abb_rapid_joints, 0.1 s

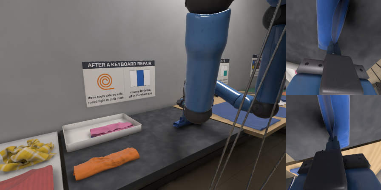R joints 7 -3 115 1 -104 -95, 438 -253 53, 15 0 -99, 99 -2 15, 4. L joints -44 17 90 -6 -101 -48, 441 -103 52, 15 0 -99, -99 2 -15, 3. Torso joints 687. Base. Camera -174 560 388, 84 -50 -20, -52 -85 -4
T_ROB_R: MoveAbsJ [6.6,-2.8,115.3,0.9,-104.0,-94.9], vmax, fine, tool0;
T_ROB_R: g_MoveTo 3.7;
T_ROB_L: MoveAbsJ [-44.1,17.2,89.9,-5.9,-100.7,-48.5], vmax, fine, tool0;
T_ROB_L: g_MoveTo 3.5;
Set_torso [686.6];
Set_base [0.0,0.0,0.0];

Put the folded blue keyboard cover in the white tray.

T_ROB_R: MoveAbsJ [5.2,-1.6,119.6,1.0,-103.4,-94.0], vmax, fine, tool0;
T_ROB_R: g_MoveTo 4.3;
T_ROB_L: MoveAbsJ [-43.9,17.4,95.1,-10.1,-101.7,-49.8], vmax, fine, tool0;
T_ROB_L: g_MoveTo 4.2;
Set_base [-0.1,-0.1,0.0];
